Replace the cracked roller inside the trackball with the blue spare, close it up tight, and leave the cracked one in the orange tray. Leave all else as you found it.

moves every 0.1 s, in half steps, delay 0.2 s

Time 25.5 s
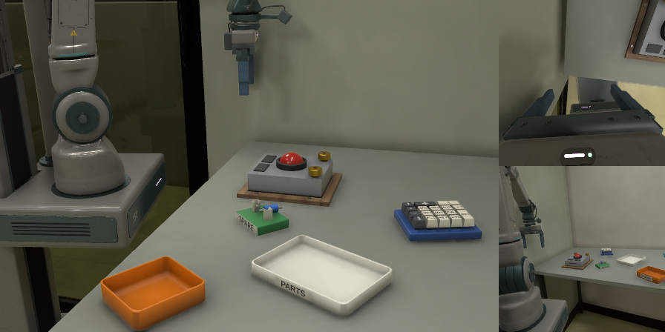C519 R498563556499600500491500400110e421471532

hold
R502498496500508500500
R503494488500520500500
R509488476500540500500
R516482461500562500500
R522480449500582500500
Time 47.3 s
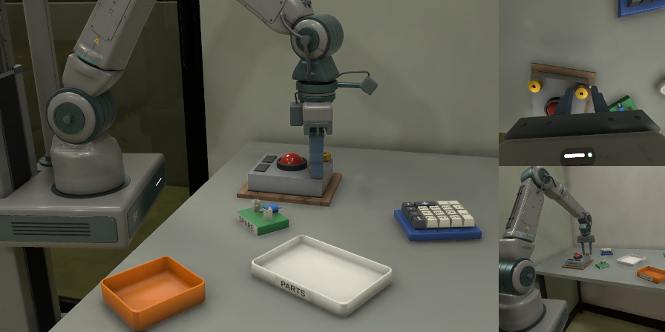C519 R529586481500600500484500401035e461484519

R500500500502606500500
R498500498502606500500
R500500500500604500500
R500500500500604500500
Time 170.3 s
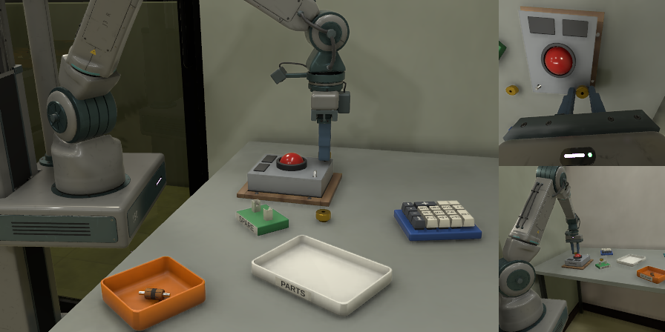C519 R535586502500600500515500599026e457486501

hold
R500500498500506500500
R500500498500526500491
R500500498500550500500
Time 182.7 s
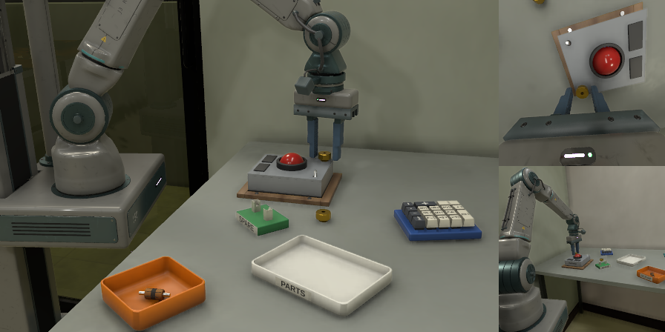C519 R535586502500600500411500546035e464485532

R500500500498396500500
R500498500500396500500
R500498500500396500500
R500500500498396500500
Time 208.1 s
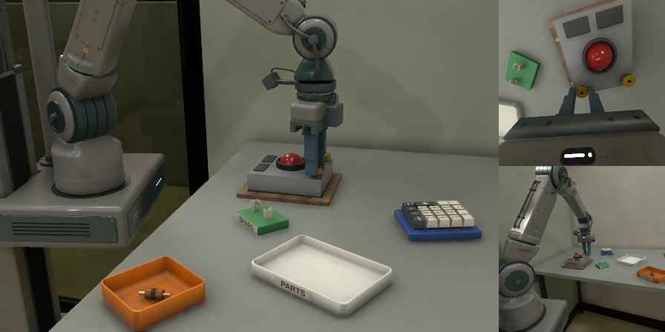C519 R528585482500600500549500587023e453484499

R500500500500600500500
R500500500502604500500
R500500500502604500500
R500500500502604498500
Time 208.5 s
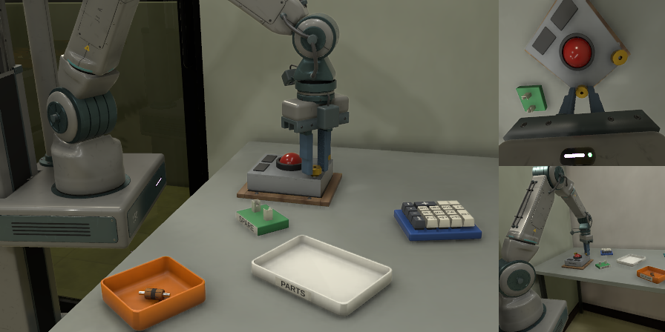C519 R528585482500600500590500543023e454484503

R502500500500604498500
R502500500500604498500
R502500500500604498500
R502500500500604498500
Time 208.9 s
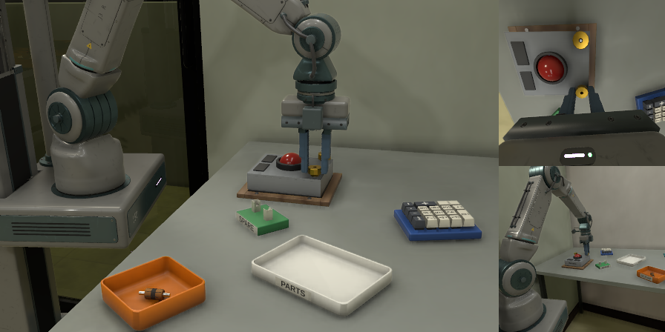C519 R528586482499600500594501466023e456483507

R502500500500604498500
R502500500500604498500
R502500500500604498500
R502500500500604498500
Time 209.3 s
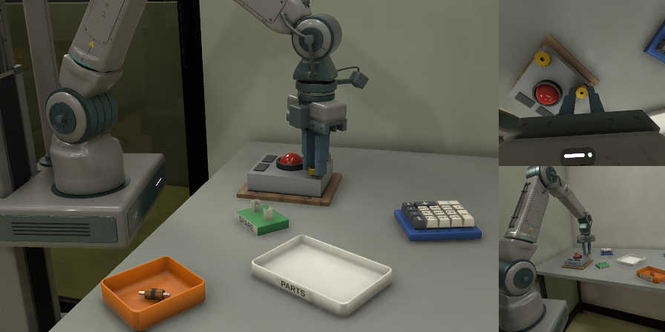C519 R528586482499600500542501409023e458483511

R502500500500604498500
R502500500500604498500
R502500498500604498500
R502500498500604498500
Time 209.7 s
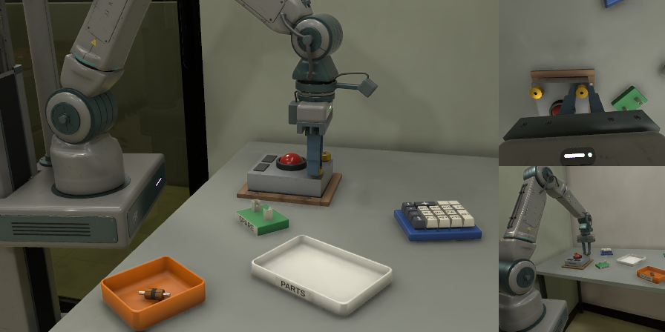C519 R528586482499600500475500403023e459483515

R502500498500604498500
R502500500500604498500
R502500500500604498500
R502500500500604498500
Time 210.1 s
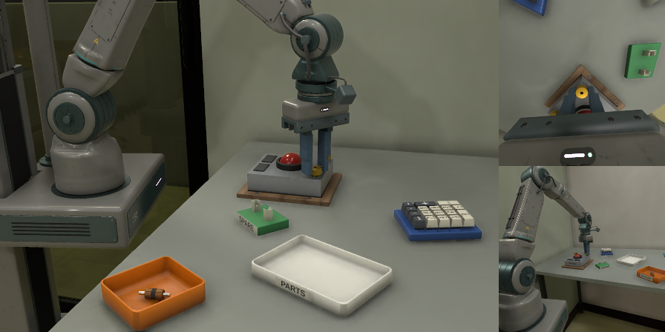C519 R528586482499600501409499458023e461484519

R502500500500604498500
R502500500500604498500
R502500500500604498500
R502500500500604498500e516508531
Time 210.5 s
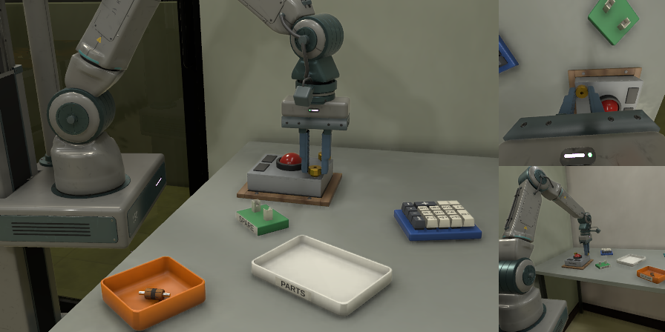C519 R528586482499600501406499535023e463485524

R502500500500594500500
R502500500500576500500
R500500500500550500500
R500500500500522500500
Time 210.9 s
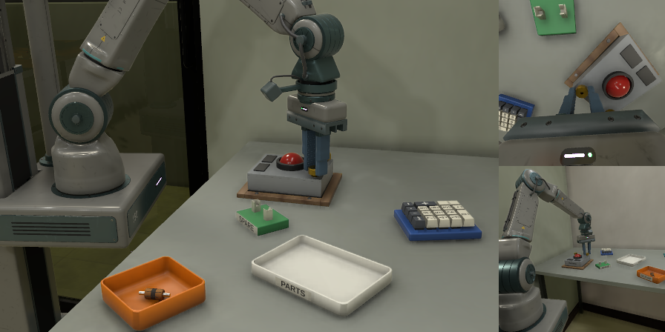C519 R528586482500600500456500590023e467486530

hold
hold
R500500500500500500511
hold
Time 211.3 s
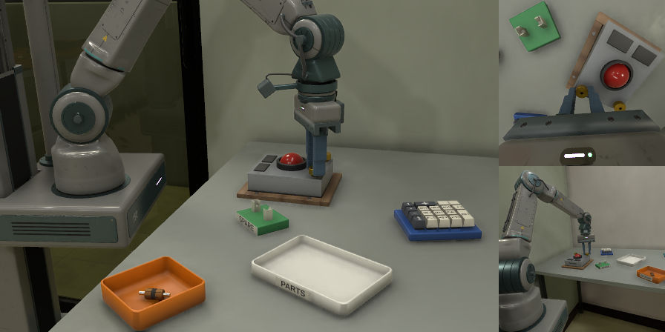C519 R529586482500600500478500598023e467487531

R500500500500496500500
R500500500500474500500
R500500498500448500500
R500500498500424500500
